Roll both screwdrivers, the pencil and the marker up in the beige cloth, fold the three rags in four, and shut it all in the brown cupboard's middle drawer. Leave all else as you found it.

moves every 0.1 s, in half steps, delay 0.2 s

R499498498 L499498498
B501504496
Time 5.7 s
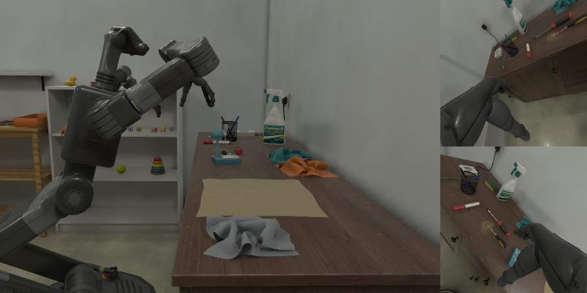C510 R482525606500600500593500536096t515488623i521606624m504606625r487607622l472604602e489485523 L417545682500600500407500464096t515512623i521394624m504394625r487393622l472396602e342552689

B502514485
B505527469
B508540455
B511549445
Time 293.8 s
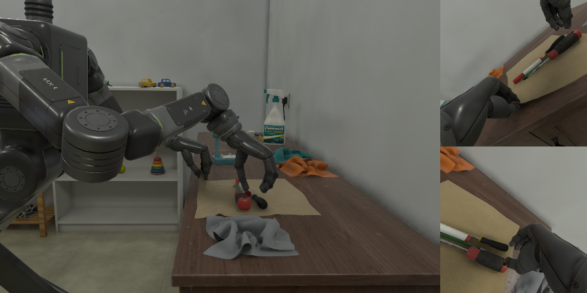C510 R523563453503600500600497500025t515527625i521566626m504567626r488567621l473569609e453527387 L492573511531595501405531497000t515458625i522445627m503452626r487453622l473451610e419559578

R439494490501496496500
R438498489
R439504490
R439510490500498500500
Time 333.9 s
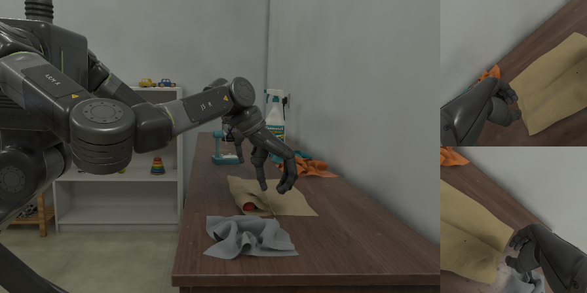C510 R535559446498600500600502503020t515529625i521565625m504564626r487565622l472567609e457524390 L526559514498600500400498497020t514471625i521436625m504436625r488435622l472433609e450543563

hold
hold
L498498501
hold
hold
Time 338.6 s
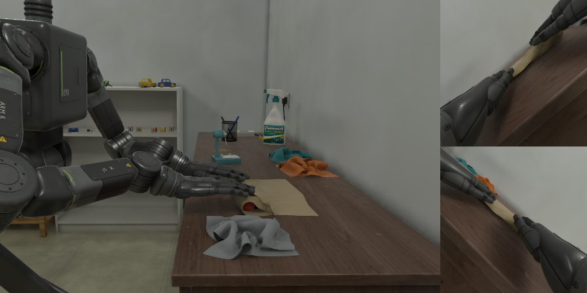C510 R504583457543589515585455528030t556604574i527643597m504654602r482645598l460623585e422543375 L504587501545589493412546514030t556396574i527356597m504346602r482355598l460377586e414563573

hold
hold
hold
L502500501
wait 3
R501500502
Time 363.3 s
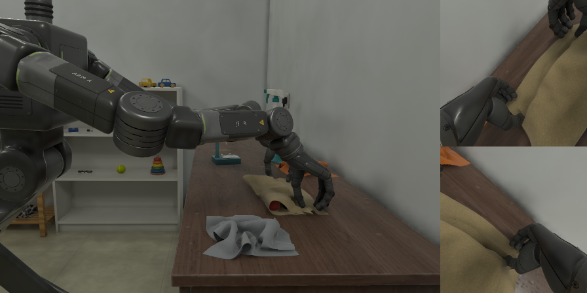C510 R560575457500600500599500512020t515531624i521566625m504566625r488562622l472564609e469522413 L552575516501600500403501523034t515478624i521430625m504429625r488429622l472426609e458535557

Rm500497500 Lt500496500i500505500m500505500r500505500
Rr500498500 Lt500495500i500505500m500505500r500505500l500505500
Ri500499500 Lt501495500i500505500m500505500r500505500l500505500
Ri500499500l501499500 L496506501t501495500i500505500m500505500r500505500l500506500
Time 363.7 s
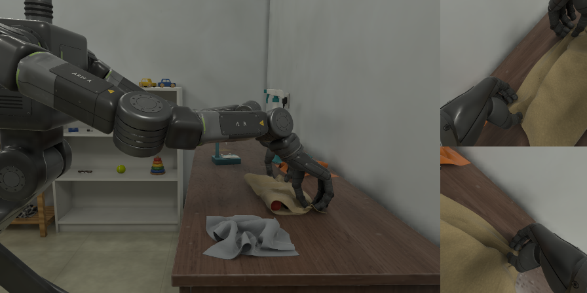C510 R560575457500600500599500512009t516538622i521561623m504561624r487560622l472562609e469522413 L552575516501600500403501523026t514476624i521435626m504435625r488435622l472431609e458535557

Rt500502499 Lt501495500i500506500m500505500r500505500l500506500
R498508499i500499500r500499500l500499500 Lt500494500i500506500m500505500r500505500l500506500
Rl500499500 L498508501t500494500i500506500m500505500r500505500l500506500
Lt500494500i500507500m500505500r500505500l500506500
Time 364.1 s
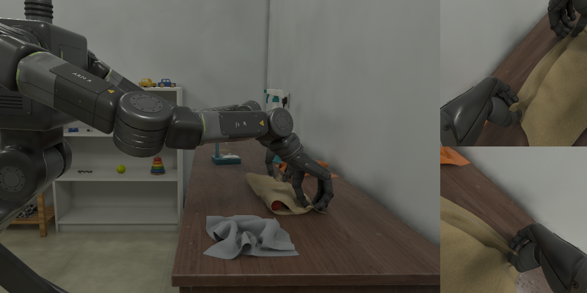C510 R560575457500600500599500512006t517539621i521560623m504560624r487559622l472561609e469522413 L552575516501600500403502523013t515470625i521441626m504442625r488442622l472439610e458535557

Rt499501500 Lt500494500i500507500m500505500r500505500l500506500
Lt500494500i500507499m500505500r500505500l501506500
R496508499 Lt500494500i500508498m500505500r500506500l501506500
Ri500499500m500500501 Lt500493499m500506499r500506500l501505500
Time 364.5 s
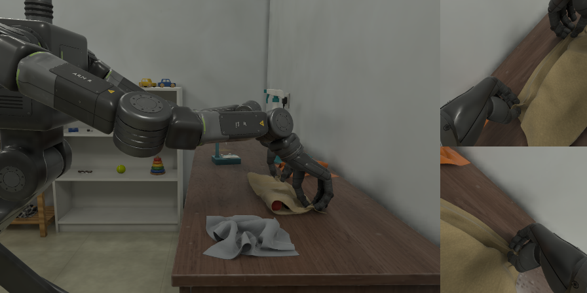C510 R560575457500600500599500512006t516539621i521560623m504560624r487559622l472561609e469522413 L552575516502600499403502523003t515465625i521447626m504447626r488447622l472446610e458535557

Rt500501500 Lt500494499i500504499m500502499
R498510499 L497508503t501489497i499507498m500503499
Rt500502500r500499500l500499500 Lt501484495i499509497m500504498
Ri500499500 L497508503
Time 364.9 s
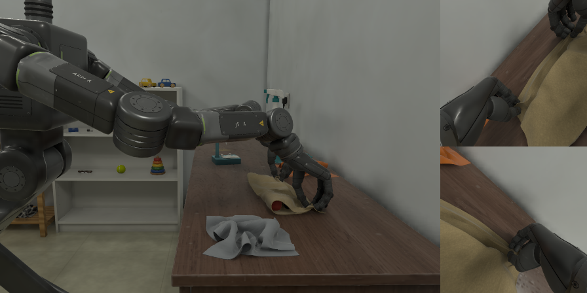C510 R560575457500600500599500512005t516540622i521559623m504559624r487558622l472561609e469522413 L552575516501600500403502523001t515464625i522449626m504449626r488453622l473451610e458535557

Rm500500501
R496508499
Rr500499500l500499500 Li498509497
Rt500502500i500499501
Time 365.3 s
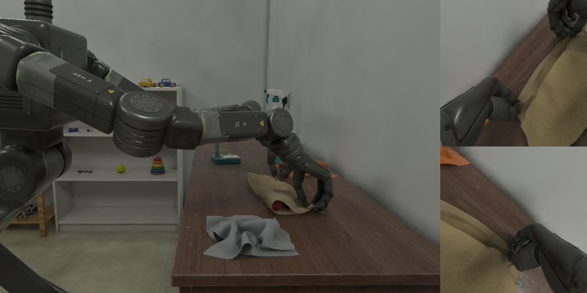C510 R560575457500600500599500512003t516541622i521559623m504559624r487558622l472560609e469522413 L552575516501600500403502523000t515464625i522449626m504449626r488453622l473451610e458535557

Ri500498500
Rm500499500l500499500
Rt500502500i500498500r500499500
Rl500499500
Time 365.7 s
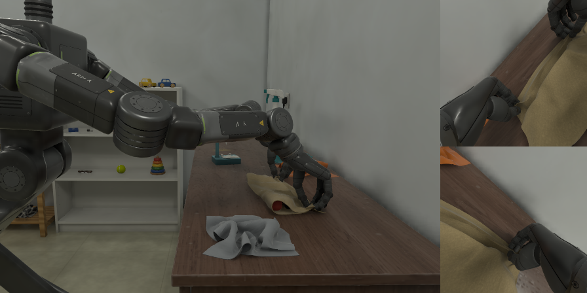C510 R560575457500600500599500512002t516541622i521558624m504558624r487557622l472558609e469522413 L552575516501600500403501523000t514464625i521449626m504449626r488453622l473451610e458535557

Rt500503499i500498500m500499500r500499500l500499500
Ri500497499m500498500r500498500l500498500
hold
Rt500503499
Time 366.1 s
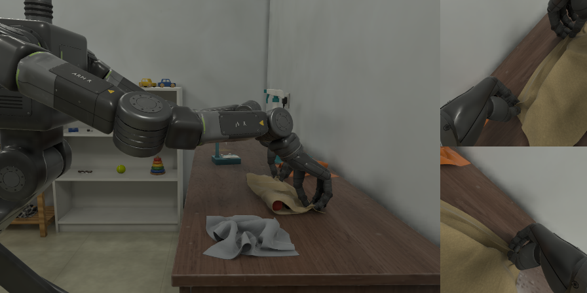C510 R560575457500600500599500512001t516541622i521557624m504558624r487555622l472557609e469522413 L552575516501600500403501523000t514464625i521449626m504449626r488453622l473451610e458535557

hold
hold
hold
hold
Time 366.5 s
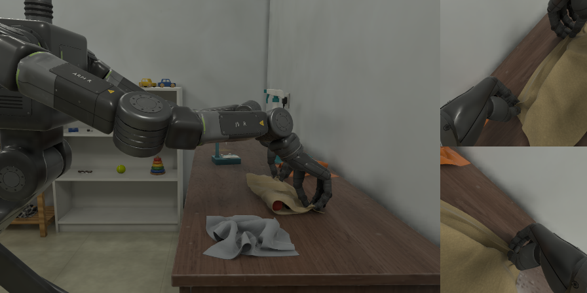C510 R560575457500600500599500512001t516541622i521557624m504557624r487554622l472556609e469522413 L552575516501600500403501523000t514464625i521449626m504449626r488453622l473451610e458535557

hold
hold
hold
hold
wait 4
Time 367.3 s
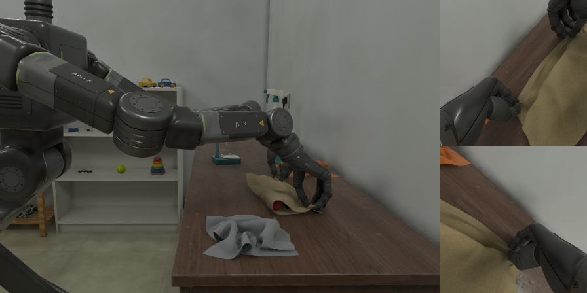C510 R560575457500600500599500512001t516541622i521557624m504557624r487554622l472556609e469522413 L552575516501600500403501523000t514464625i521449626m504449626r488453622l473451610e458535557

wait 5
R498508499 L497506503
hold
hold
Rt500505499 Lt502483494i499511496m501505497
Rt501511496i499494498m500497499 Lt503477491i499514494m501507496
R495506497t501513495i499493498 Lt503476491i499515494
Rm500496499
R497506497i500492498
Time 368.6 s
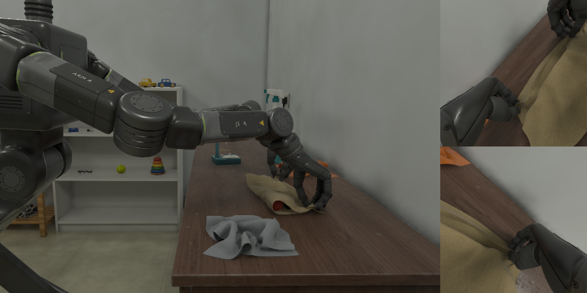C510 R560575457500600500599500512000t516542622i520557624m504557624r487554622l472556609e469522413 L552575516501600500403501523000t515463625i523449626m504449626r488453622l473451610e458535557

Rt501512495r500499500l500499500
Rt501513495m500496499 L499504502
Ri500492497
Rr500499500
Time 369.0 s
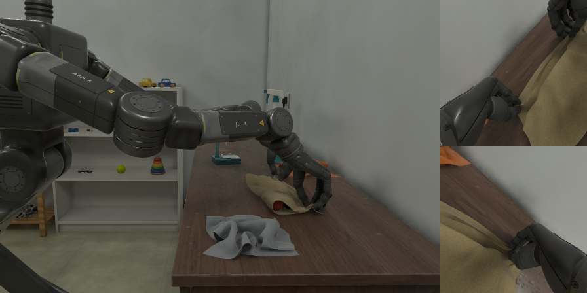C510 R560575457500600500599500512000t516542622i521557625m504556624r487554622l472555609e469522413 L552575516501600500403501523000t515463625i524450626m504449626r488453622l473451610e458535557

Ri499491497l500499500
hold
hold
Rt501514494m500496498
R497504497 L498502501500498500500
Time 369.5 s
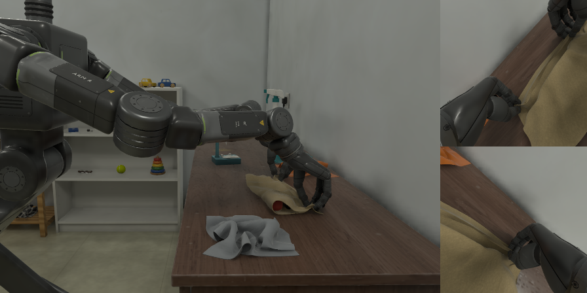C510 R560575457500600500599500512000t516542622i520556625m504556624r487553622l472554609e469522413 L552575516501600500403501523000t515463625i524450626m504450626r488453622l473451610e458535557

R497500497 L498498501
R497494497 L498492501500496500500
R498488499 L498488501502494499500
R498482499 L498484501502494499500
R498478499 L498480501500496500500
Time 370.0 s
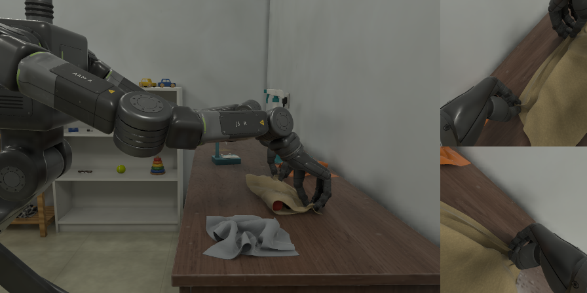C510 R560575457499600500599501512000t516542622i520557625m504556624r487553622l472554609e469522413 L552574516501600500402501521000t515463625i524450626m504450625r488453622l473451610e458535557

R498478499 L498478501500496500500
R498480501 L498480501500494500500
R498482501r500499500 L498482501500494500500i496513495
R499484498 L500484500500494500500
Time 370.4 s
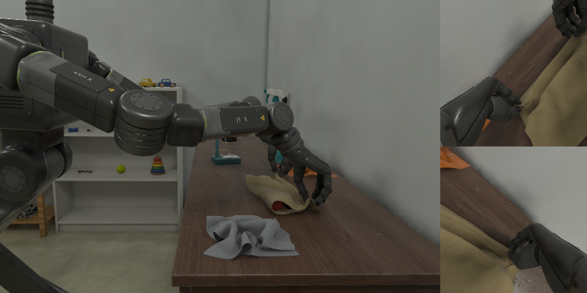C510 R560571457499600500599501512000t516542622i520557625m504556624r487553622l472554609e469521412 L552571516501600500402501518000t515463625i524450626m504450625r488453622l473451610e459534557

R499486498 L498486501
R498488501 L498490501501498502500
R498490501 L498492501
L498494501500498500500
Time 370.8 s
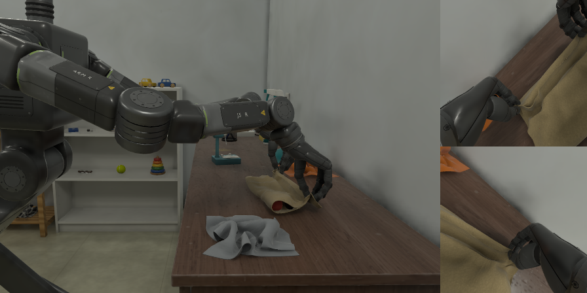C510 R560569457499600500599501512000t516542622i520556625m504556624r487552622l472554609e469520412 L552568516500600500401500515000t514463625i522450626m504450625r488453622l473451610e459533557

hold
hold
hold
hold
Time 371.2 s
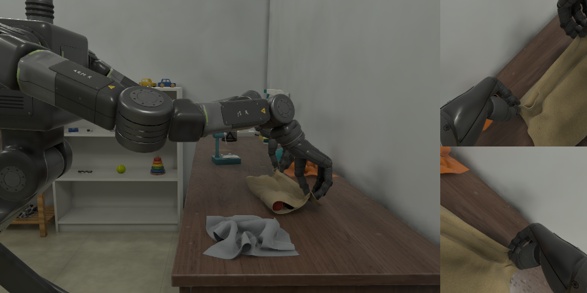C510 R560568457499600500599501512000t516542622i520556625m504556624r487552622l472554609e469520412 L552568516500600500401500514000t514463625i522450626m504450625r488453622l473451610e459533557

R496496501 L496496501
R494494500 L496494501
R492492500 L494490500500498500500
R489488499 L492488500500496500500
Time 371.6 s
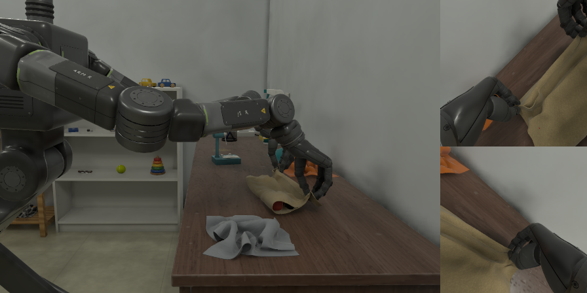C510 R560568457499600500599501512000t516542622i520557625m504556624r487552622l472554609e469520411 L552568516500600500401500514000t514463625i522450626m504450625r488453622l473451610e459533557

R487484499501500498500 L488484501500494500500
R485482500 L486484502500494500500
R485484500 L485482500500494500500
R485484500 L485484500500494500500
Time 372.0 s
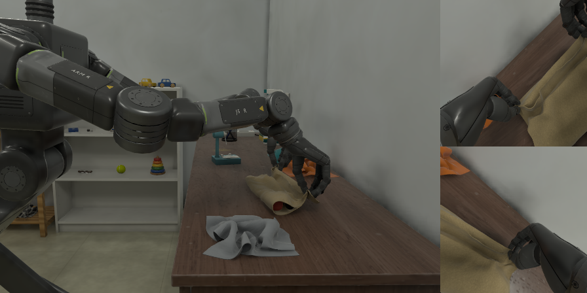C510 R558566457500600500599500512000t516542622i520557625m504556624r487552622l472554609e468520409 L550565516500600500401500511000t514463625i522450626m504450625r488453622l473451610e459533558

R485484500 L485484500500494500500
R483484499 L485484500498494501500
R483484499 L485484500
R484484501 L485484500500496500500
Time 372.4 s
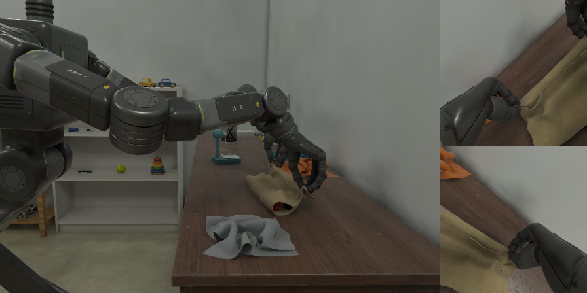C510 R555563457500600500599500512000t516542622i520557625m504556624r487552622l472554609e468520406 L548563516500600500400500506000t514463625i522450625m504450625r488453622l473451610e458534558

R484486501 L484484501501496502500
R481488499 L484484501500496500500
R481488499 L482486501500496500500
R482486501 L481486499500494500500
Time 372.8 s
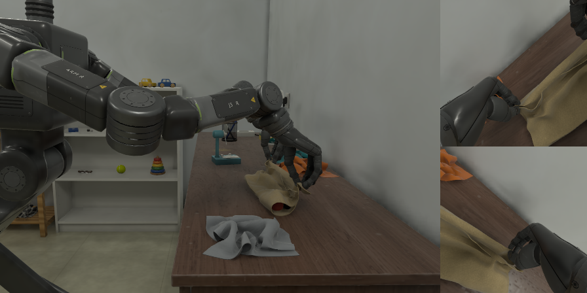C510 R552561457500600500599500512000t516542622i520557625m504556624r487552622l472554609e467520404 L545560516500600500400500504000t514463625i522450625m504450625r488453622l473451610e458535559

R482486501 L481486499
R481488499 L481486499500496500500
R481490499 L482488501500496500500
R481490499 L482488501500496500500
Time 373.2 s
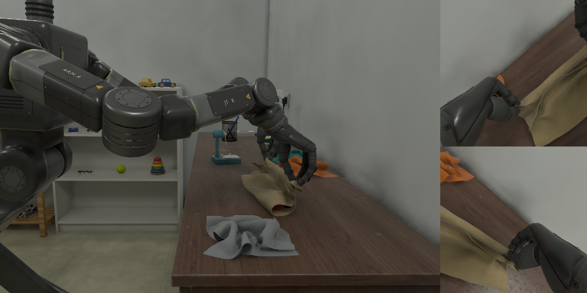C510 R549559457500600500599500512000t516542622i520557625m504556624r487552622l472554609e466520401 L542558515500600500400500501000t514463625i522450625m504450625r488453622l473451610e457535560

R483490499 L484488501500496500500
R485490500 L485488500500496500500
R490492501 L489490499
R492494500 L492494500
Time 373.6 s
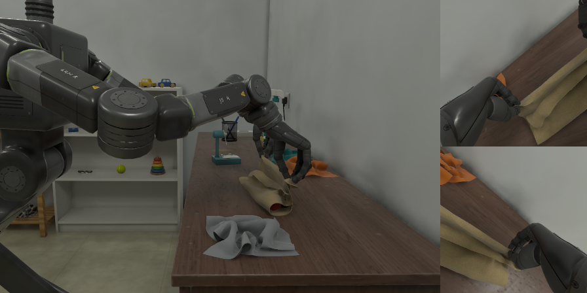C510 R546558456500600500599500512000t516542622i520557625m504556624r487552622l472554609e465520399 L539556515500600500400500498000t514463625i522450625m504450625r488453622l473451610e456536561

hold
hold
hold
hold
